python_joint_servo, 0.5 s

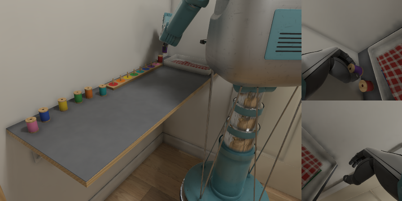R joints 31 -5 -67 88 -36 -115 85, 424 -29 99, 20 -28 -94, 77 -55 33, 40, tips 15 19 124, 21 74 125, 4 74 125. L joints 39 16 -15 71 16 -62 -8, 627 277 91, 7 18 -98, -97 24 -3, 27, tips 15 -25 124, 21 -67 126, 4 -66 125. Torso joints 361. Base. Camera -798 502 461, 88 -9 -47, -8 -100 3
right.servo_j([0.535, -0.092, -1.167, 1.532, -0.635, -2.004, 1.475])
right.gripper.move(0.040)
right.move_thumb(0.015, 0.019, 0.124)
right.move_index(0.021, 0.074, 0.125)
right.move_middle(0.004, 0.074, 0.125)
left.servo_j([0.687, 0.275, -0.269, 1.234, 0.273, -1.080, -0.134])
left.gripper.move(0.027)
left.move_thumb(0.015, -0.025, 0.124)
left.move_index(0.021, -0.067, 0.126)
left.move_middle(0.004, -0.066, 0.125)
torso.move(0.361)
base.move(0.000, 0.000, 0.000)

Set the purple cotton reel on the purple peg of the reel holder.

right.servo_j([0.537, -0.092, -1.167, 1.536, -0.635, -2.008, 1.473])
right.move_index(0.021, 0.075, 0.125)
left.servo_j([0.441, 0.401, -0.144, 1.661, 0.283, -1.276, -0.044])
left.gripper.move(0.012)
left.move_thumb(0.016, -0.034, 0.122)
left.move_index(0.021, -0.062, 0.125)
left.move_middle(0.004, -0.063, 0.125)
torso.move(0.360)
